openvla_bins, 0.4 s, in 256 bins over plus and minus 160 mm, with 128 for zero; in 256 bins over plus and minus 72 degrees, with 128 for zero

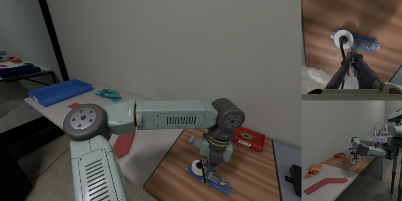R 204 253 485, 0 88 47, 94 16 -30, 0. Base. Camera 523, 0 -89 -46

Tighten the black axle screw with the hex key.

92 109 167 129 125 131 0 128 128 128
